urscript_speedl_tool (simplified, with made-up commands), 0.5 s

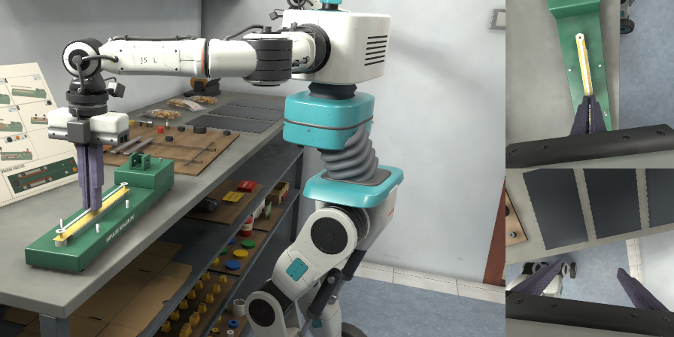R 151 230 1901, 0 100 0, 61 0 80, 128. L -272 357 874, 0 100 1, 98 0 -20, 4. Base. Camera 428, 2 30 95, 100 -5 0

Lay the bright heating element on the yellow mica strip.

right: speedl(in_tool([0.000, 0.000, 0.000, 0.00, 0.00, 0.00]), a=5)
right: rq_move(0)
left: speedl(in_tool([0.000, 0.000, 0.020, 0.00, 0.00, 0.00]), a=5)
left: rq_move(255)
set_base([0.000, 0.000, 0.000])
